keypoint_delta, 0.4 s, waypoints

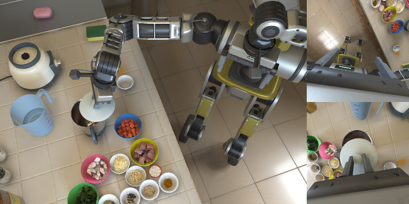R -188 849 449, -32 95 -8, -26 0 97, 25. L 247 649 427, 0 100 0, -90 0 44, 110. Camera 1941, 1 88 47, 100 -1 0

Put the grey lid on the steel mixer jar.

R454508488515507530528507481 L500500500
